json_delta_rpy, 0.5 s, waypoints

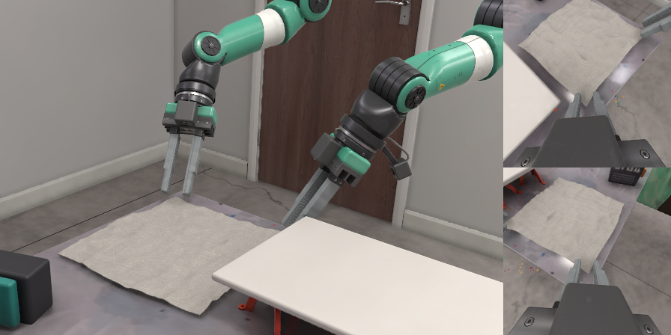R 364 -195 927, 58 28 -77, 44 -90 1, 23. L 353 20 927, 40 -37 -84, -67 -74 0, 23. Base. Camera 1075 455 1339, -76 -54 -36, -59 80 4

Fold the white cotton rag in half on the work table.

{"right": {"position": {"x": 0.8, "y": 1.8, "z": -12.4}, "rotation": {"roll": -0.1, "pitch": 0.0, "yaw": 0.0}}, "left": {"position": {"x": 1.8, "y": 3.3, "z": -12.3}, "rotation": {"roll": 0.3, "pitch": -0.2, "yaw": 0.3}}, "base": {"forward": -0.2, "left": 0.2, "turn_left": 0.0}}
